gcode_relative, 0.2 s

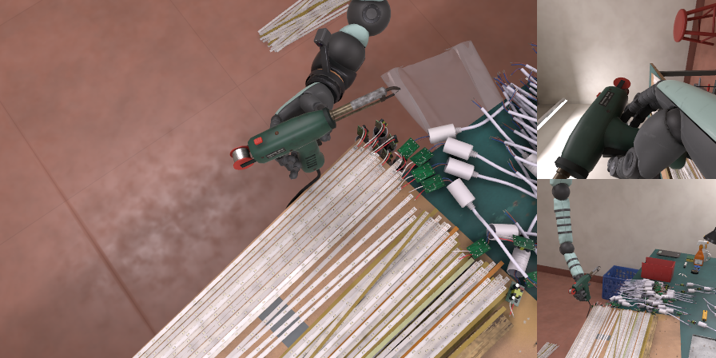R 551 69 167, 69 42 58, 65 -71 -26, 46, tips 15 16 124, 23 78 126, 5 76 125, -13 73 122, -37 88 110. Base. Camera 886 139 1139, -26 -10 -96, -33 94 -1

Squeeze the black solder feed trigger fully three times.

G91 G1 X0.0 Y0.0 Z0.0 A0.0 B0.0 C0.0 S35.3
M100 (thumb) -0.6 -7.9 1.6
M100 (index) 0.5 3.0 0.2
M100 (middle) 0.0 2.3 0.1
